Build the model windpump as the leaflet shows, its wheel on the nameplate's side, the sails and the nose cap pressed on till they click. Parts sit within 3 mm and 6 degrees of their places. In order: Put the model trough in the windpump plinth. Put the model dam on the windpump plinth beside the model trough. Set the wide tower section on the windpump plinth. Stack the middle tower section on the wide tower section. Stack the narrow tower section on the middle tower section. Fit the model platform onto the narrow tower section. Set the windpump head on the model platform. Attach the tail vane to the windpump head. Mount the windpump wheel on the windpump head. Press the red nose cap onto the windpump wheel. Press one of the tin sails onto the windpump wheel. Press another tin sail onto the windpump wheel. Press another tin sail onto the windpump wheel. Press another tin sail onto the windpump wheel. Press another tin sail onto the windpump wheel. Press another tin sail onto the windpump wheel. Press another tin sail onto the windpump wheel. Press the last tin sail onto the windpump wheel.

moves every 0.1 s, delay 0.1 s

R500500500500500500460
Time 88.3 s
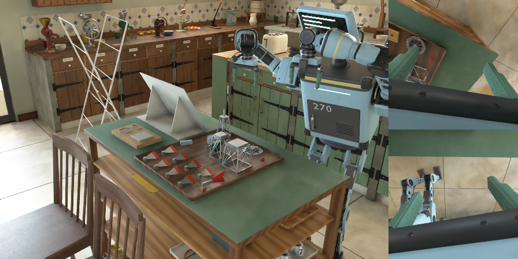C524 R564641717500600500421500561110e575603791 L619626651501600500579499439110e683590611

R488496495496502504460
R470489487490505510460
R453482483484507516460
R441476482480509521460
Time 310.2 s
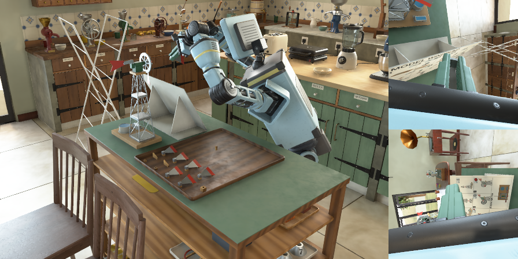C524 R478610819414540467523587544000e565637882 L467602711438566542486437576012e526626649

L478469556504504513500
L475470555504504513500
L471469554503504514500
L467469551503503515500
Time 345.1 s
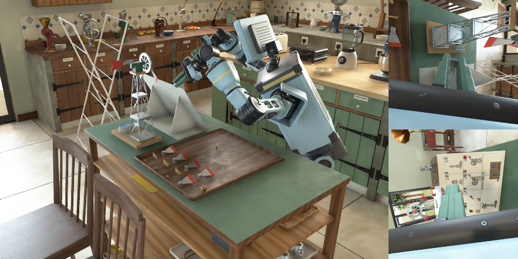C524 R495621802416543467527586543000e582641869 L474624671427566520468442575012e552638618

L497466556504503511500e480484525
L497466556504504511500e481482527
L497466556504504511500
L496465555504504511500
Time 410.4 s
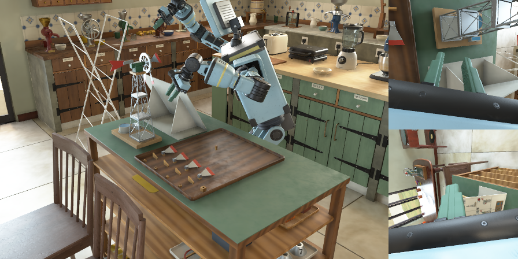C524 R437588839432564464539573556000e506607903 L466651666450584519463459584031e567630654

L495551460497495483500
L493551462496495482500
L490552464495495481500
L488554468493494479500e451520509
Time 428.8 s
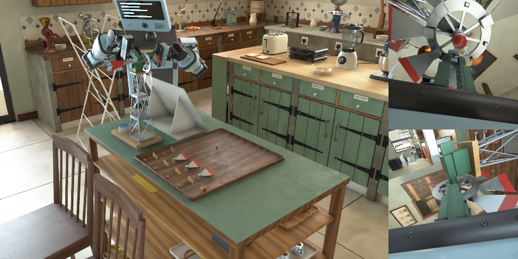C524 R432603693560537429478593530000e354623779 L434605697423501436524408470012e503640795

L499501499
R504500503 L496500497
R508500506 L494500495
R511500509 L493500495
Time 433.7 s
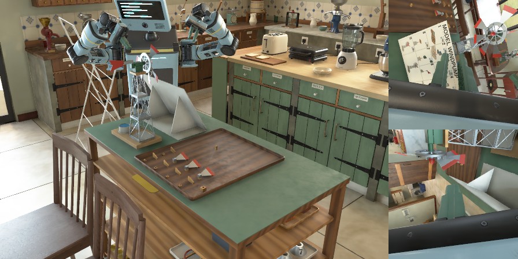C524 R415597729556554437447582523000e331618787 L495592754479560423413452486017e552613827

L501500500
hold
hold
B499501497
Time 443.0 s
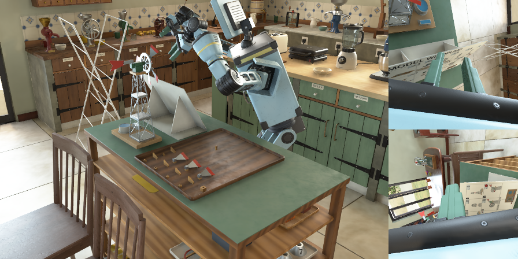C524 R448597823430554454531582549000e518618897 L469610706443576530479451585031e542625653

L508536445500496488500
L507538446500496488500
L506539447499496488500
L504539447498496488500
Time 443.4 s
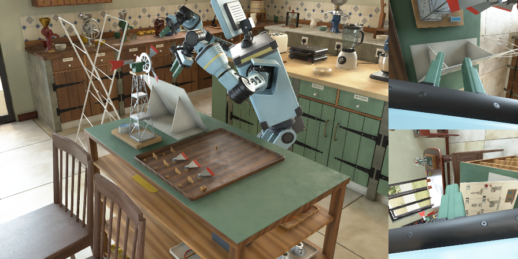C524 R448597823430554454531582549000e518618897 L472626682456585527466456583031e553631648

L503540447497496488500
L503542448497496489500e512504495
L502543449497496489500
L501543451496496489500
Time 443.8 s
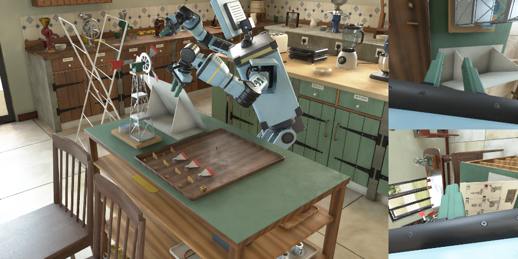C524 R448597823430554454531582549000e518618897 L474644660470593522455465582031e557633646

L500546452494497488500
L499548454494496489500
L498550456493496489500
L498551459492496489500
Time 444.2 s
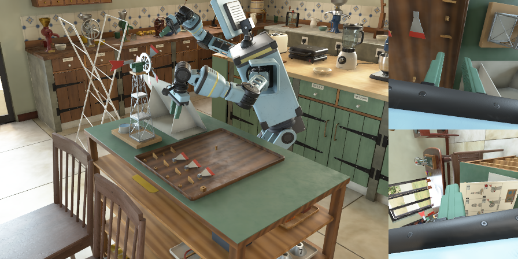C524 R448597823430554454531582549000e518618897 L474664639485598514446480581031e553636647

L498554464491496490500
L498555470491496491500
L498549481493497494500
L498537490496499497500
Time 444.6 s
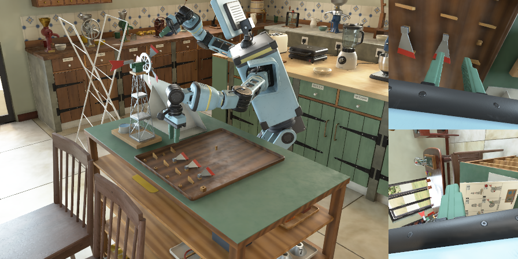C524 R448597823430554454531582549000e518618897 L474686625499600503440497580031e546641650

L499520496
L499507500
hold
hold
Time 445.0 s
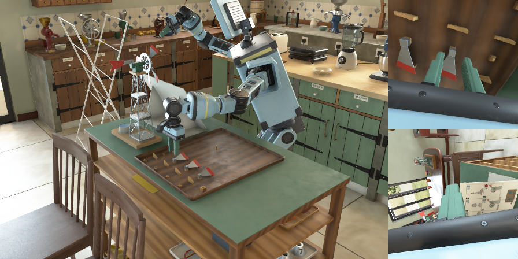C524 R448597823429554454531582549000e518618897 L474694623501600500439500580031e546643651

hold
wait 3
L499500500
hold
hold
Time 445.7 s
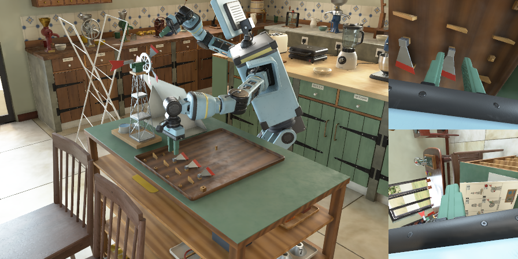C524 R448597823430554454531582549000e518618897 L474694623501600500439500580031e546643651

hold
L501511499
L502522498
L502524498
L500518499
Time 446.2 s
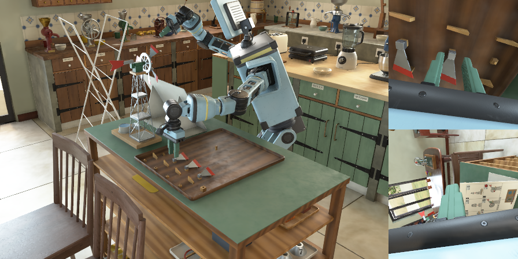C524 R448597823430554454531582549000e518618897 L474700623501600500439500580031e546645651

L500510500
hold
L500500500
L500500500499500500469
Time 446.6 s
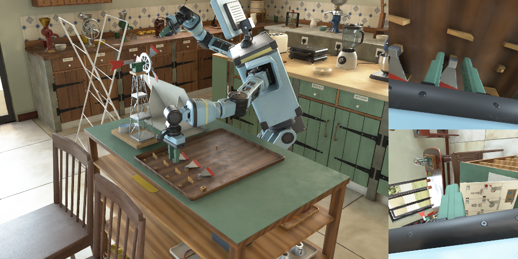C524 R448597823430554454531582549000e518618897 L474704623501600500439500580031e546646651

hold
L500500500500500500500
hold
hold
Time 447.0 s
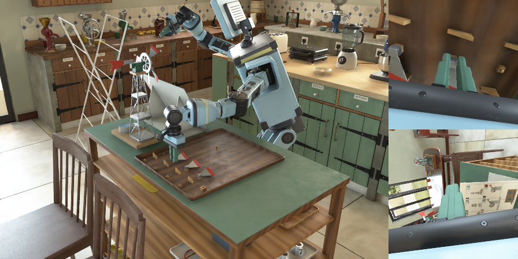C524 R448597823430554454531582549000e518618897 L474704623501600500439501580012e546646651

hold
R507498501501500500500 L500491500
R513496502502500500500 L500480500
R517494504503499501500 L501467502
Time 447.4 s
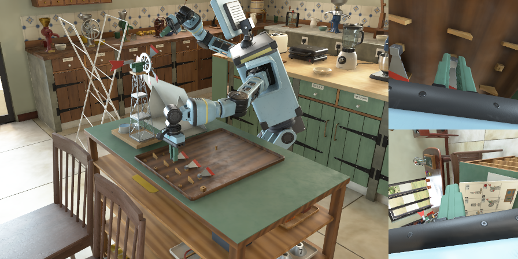C524 R450596823429554455531581550000e519617897 L474700623500600500439500580012e546645651

R517495504 L501458507500500501500
R511497502 L501449518502499504500e512481493
R504500501501500500500 L502444529504499508500e520482490
L502444537505499510500
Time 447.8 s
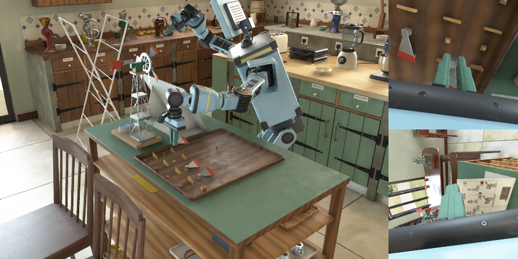C524 R455595824429555455529580552000e520616899 L474679630494600502439495579012e552638648

R500500500 L501446542506499510500
L500448545506499510500
L499449546506499510500
L498450547506499509500
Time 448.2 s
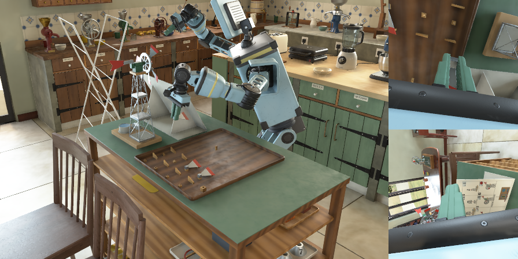C524 R455595824429555456529580552000e520616899 L474656648478597509440479577012e557634646

L497450548506500509500
L496452550506501509500
L496453551506500509500
L495455552505500509500
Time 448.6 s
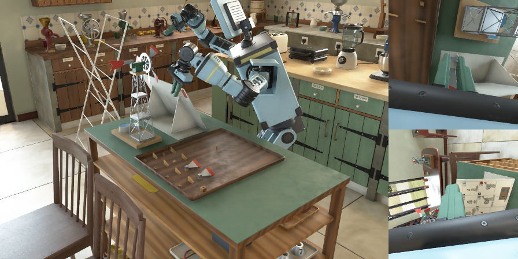C524 R455595824429555456529580552000e520616899 L473635669465592517443465574012e552631648

L494456552505501509500e479487510
L494458554505502508500e476485513
L493460556506501508500e473485516
L492464558506501507500e473485520
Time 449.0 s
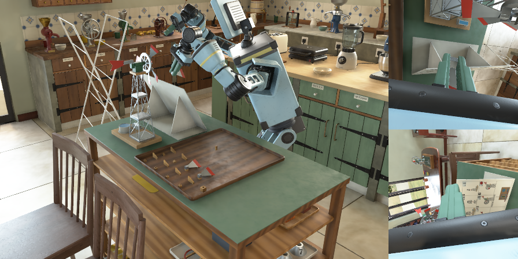C524 R455595824429555456529580552000e520616899 L470617693455586524449453572012e542625653

L492467560505502507500e473483521
L492470561505502506500
R500500500 L493474560505502506500
L494481551
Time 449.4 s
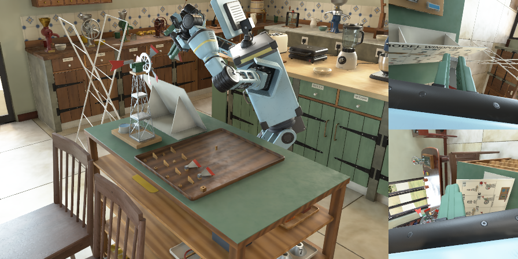C524 R455595824429555456529580552000e520616899 L467604719448579531455444570012e530618663

L496489539502501502500
L497495521
L499499507
hold
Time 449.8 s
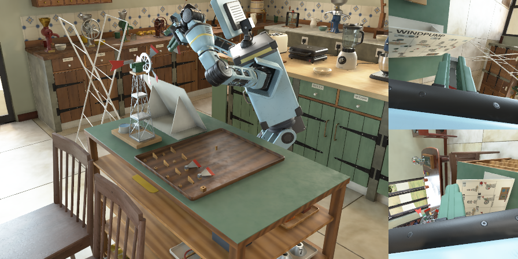C524 R455595824429555456529580552000e520616899 L466601730447578532457442569012e525615669

hold
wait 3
R500500501
hold
hold
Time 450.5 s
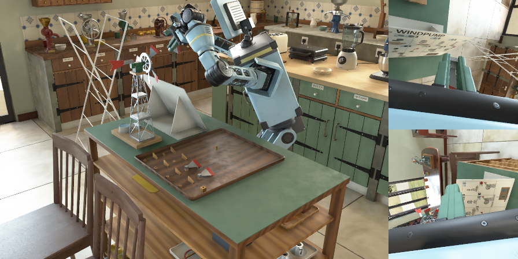C524 R455595825429555456529580552000e520616899 L466601729447578533457442569012e525615669

hold
B501499499
B505495495
B511490490
B516484486
B521479481
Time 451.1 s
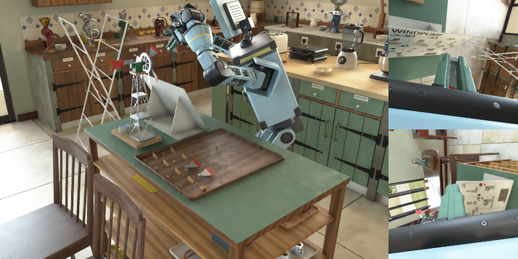C524 R454594830428555457530580552000e519616905 L462601734447578534458441570012e518615675

R498501502 B526475476
B530471472
B533468470
B535465468
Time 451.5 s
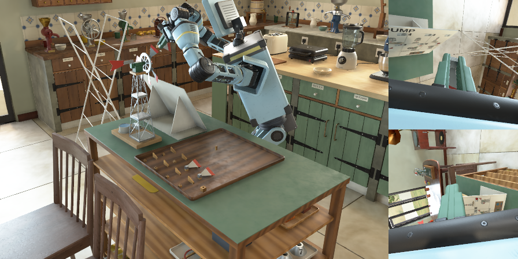C524 R445595852425555462534580549000e517616924 L447601756450578538464442573012e498615694

B536463466
B537462464
B538462464
B538462465
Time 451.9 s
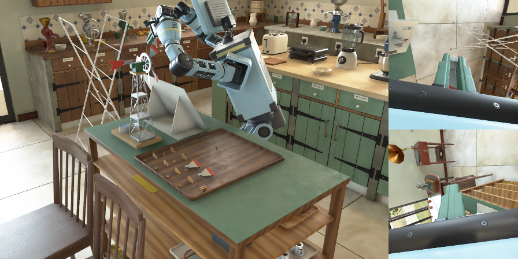C524 R438595885422555470539580545000e516616948 L429601789454578542471442576012e473615722

B536464467
B534466468
B531469471
B527473475
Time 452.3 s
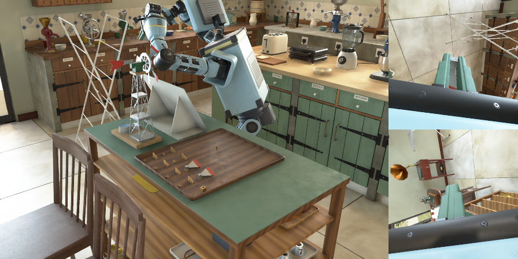C524 R433595916419555478543580541000e518616971 L415601822459578547479442579012e453615750

B523477479
B518482483
B513487487
B508493492
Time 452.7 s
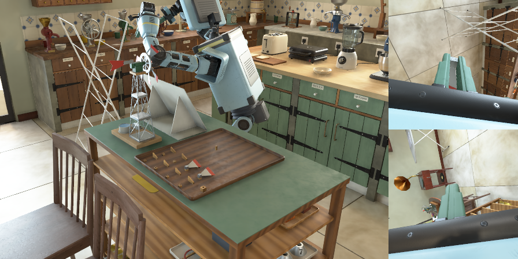C524 R432595934418555482546580539000e519616981 L409601841461578549483442580012e445615763

B504497498
B502498503
B503497509
B505495514
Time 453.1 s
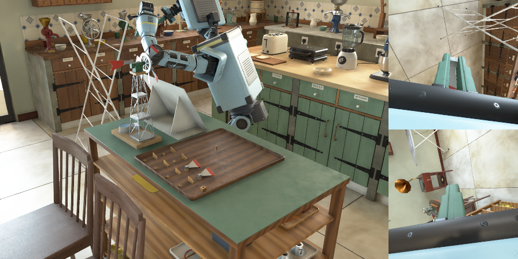C524 R431595937418555483546580539000e518616985 L408601844461578549484442580012e443615767

B507492519
B510489524
B512487530
B514486535
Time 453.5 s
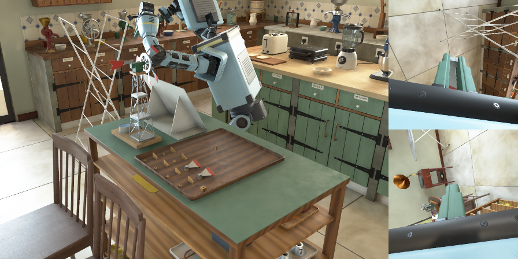C524 R425595934419555478543580541000e506616987 L407601840458578547479442578012e447615765

B516485540
B518483545
B519480550
B521479554
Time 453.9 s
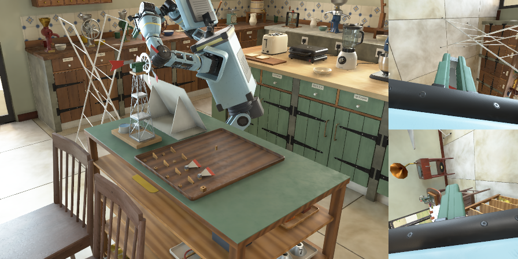C524 R411595926423555468538580547000e485616989 L405601831453578541469442575012e455615761

B523477557
B524476561
B526475566
B528474569
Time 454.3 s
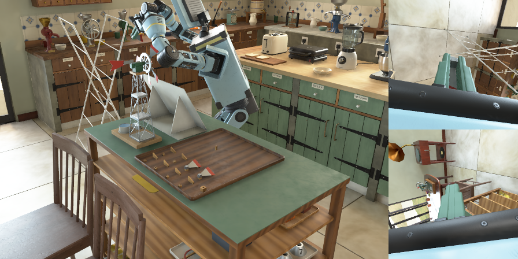C524 R394595913430555455529580552000e455616988 L405601818446578532457442569012e467615758

B529472572
B530471575
B531470578
B532470580
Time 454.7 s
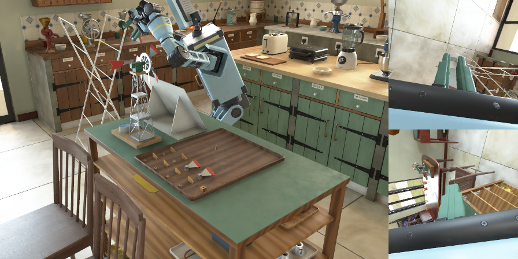C524 R377595893441555441517580558000e419616978 L409601802440578520443442557012e482615757

B533469582
B534468584
B535468585
B535467586
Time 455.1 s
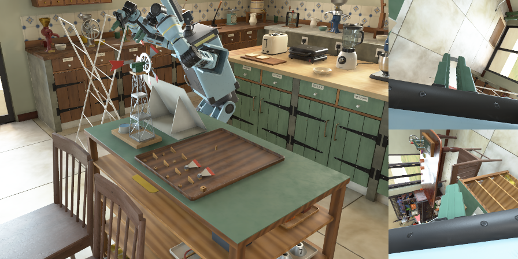C524 R363595865458555428502580560000e382616958 L416601786437578504430442541012e499615760

B535467587
B535467587
B536467588
B536467588
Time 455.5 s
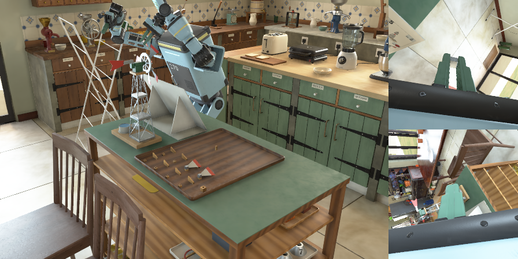C524 R357595834478555420487580558000e351616929 L429601771438578488422442522012e515615767

B535468586
B534468585
B534468584
B533468582
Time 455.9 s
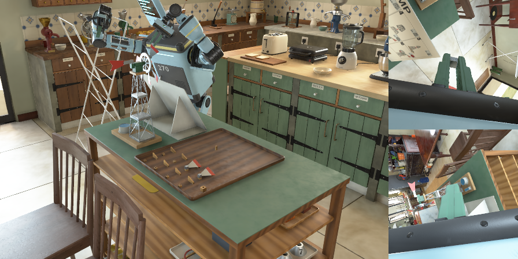C524 R358595802499555417472580553000e328616892 L444601760444578473419442501012e529615778

B532469580
B531470578
B530472575
B529473572
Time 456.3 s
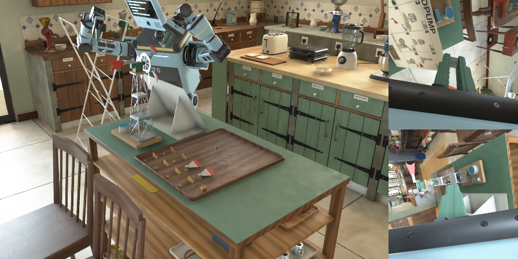C524 R367595774519555419460580545000e317616856 L460601753452578460421442482012e538615791

B528473569
B526474566
B525476562
B523478559
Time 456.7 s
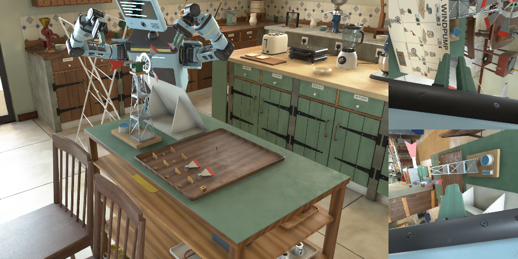C524 R379595752535555424452580536000e314616823 L475601751461578451426442466012e543615804

B521479555
B519480550
B518482545
B516484540
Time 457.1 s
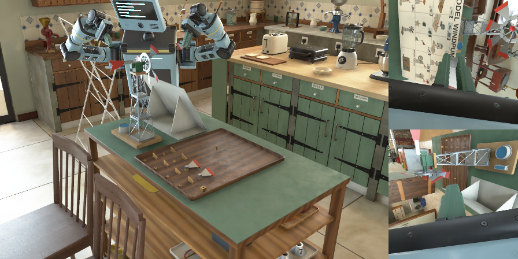C524 R392595737547555431447580528000e316616797 L487601751469578445433442455012e546615814

B514486535
B512488531
B509490526
B507492520
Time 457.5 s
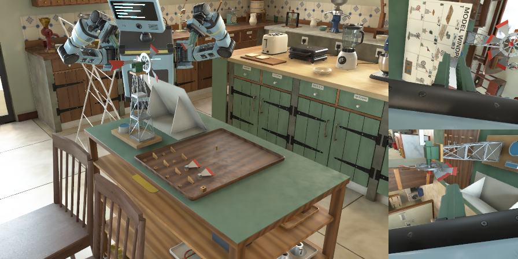C524 R402595729554555436444580522000e319616782 L495601752475578443438442448012e547615820

B506494514
B504496509
hold
hold
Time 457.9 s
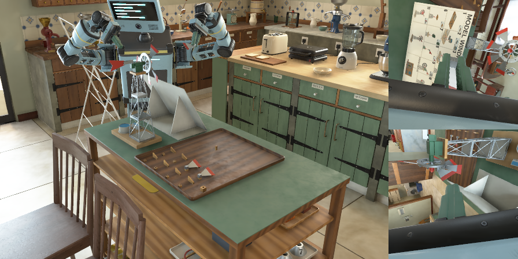C524 R405595726556555438443580520000e321616777 L497601753477578442440442446012e547615822

hold
hold
hold
R503503486504503501500 L489489491499501504500
